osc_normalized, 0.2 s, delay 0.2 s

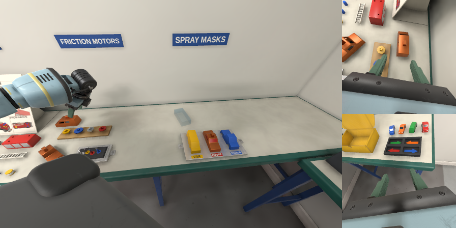R 150 -633 106, 62 -42 -67, -57 -82 -1, 58. L 361 704 105, -30 53 -79, 87 49 0, 63. Base. Head 30 40. Camera 203 42 474, 67 38 -64, 49 -87 0

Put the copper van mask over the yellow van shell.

[0.000, 0.000, 0.000, 0.000, 0.000, 0.000, -0.05, -0.069, 0.197, -0.045, -0.007, -0.002, 0.051, -0.14, 0.000, 0.000, 0.000, 0.000, 0.000]
